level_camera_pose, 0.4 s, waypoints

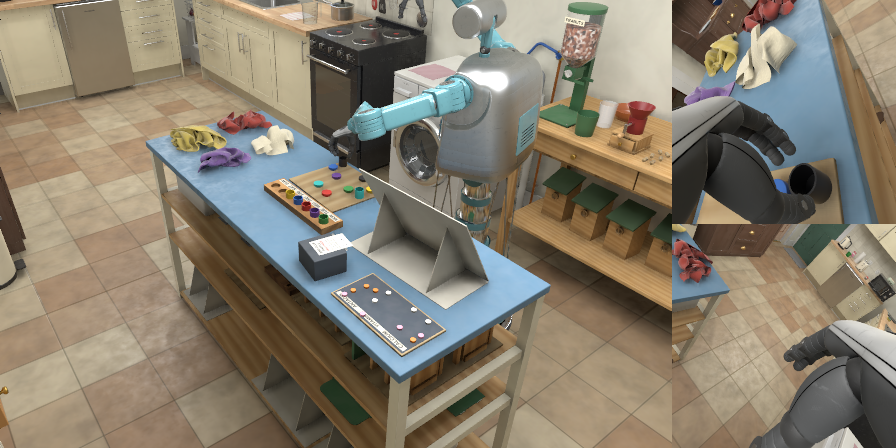R 321 603 2525, 0 100 0, -79 0 61, 96, tips 15 -12 123, 21 106 124, 4 106 125. L 24 1028 2100, 0 100 0, 89 0 -46, 43, tips 15 -18 124, 24 -75 125, 6 -76 125. Base. Camera 1090, 0 55 84, 100 0 0
R580651881500600500421500561096t500500500i500500500m500500500 L506757775500600500589500454043t500500500i500500500m500500500 B500500500

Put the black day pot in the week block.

L506762775500600500589500454032t500494500i500508500m500508500
